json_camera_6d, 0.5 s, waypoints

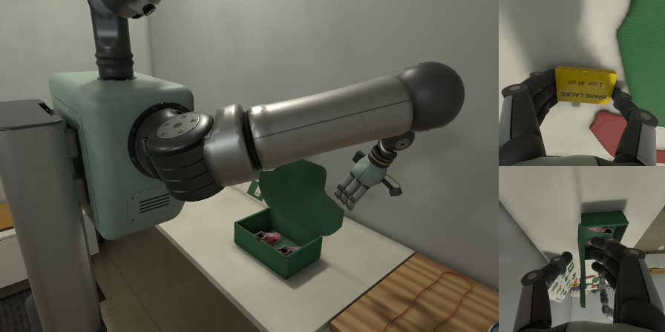R 289 90 954, -28 71 65, -76 25 -60, 29, tips 0 -24 145, 23 23 146, 0 23 146, -23 23 146. L -365 109 1521, -2 93 37, -68 -28 68, 82, tips 0 54 145, 23 -45 147, 0 -45 146, -23 -45 146. Base. Camera 702, 2 -93 -38
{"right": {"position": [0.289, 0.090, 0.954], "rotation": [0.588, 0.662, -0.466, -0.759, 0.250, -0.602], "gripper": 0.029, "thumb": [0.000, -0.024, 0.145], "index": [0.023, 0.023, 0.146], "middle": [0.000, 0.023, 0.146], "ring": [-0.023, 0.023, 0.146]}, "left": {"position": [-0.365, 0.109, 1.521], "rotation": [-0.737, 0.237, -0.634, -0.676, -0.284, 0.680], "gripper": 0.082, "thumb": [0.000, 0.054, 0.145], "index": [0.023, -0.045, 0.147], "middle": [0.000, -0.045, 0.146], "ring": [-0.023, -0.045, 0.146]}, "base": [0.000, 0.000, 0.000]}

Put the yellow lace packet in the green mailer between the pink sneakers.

{"right": {"position": [0.289, 0.090, 0.955], "rotation": [0.587, 0.662, -0.465, -0.758, 0.250, -0.602], "gripper": 0.030, "thumb": [0.000, -0.025, 0.145], "index": [0.023, 0.023, 0.146], "middle": [0.000, 0.023, 0.146], "ring": [-0.023, 0.023, 0.147]}, "left": {"position": [-0.364, 0.086, 1.513], "rotation": [-0.737, 0.236, -0.634, -0.676, -0.287, 0.679], "gripper": 0.065, "thumb": [0.000, 0.041, 0.145], "index": [0.023, -0.039, 0.147], "middle": [0.000, -0.039, 0.146], "ring": [-0.023, -0.039, 0.146]}, "base": [0.000, 0.000, 0.000]}
